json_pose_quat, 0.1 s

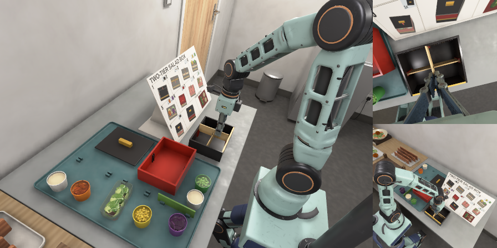R 289 -210 75, 0 -1 -100, -2 -100 1, 3. Base. Camera 207 493 663, 24 -73 -64, -91 -40 12
{"arm": {"position": [0.289, -0.210, 0.075], "rotation": [0.003, 1.000, -0.009, -0.002], "gripper": 0.003}, "base": [0.000, 0.000, 0.000]}

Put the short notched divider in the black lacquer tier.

{"arm": {"position": [0.289, -0.210, 0.060], "rotation": [0.004, 1.000, -0.008, -0.001], "gripper": 0.000}}
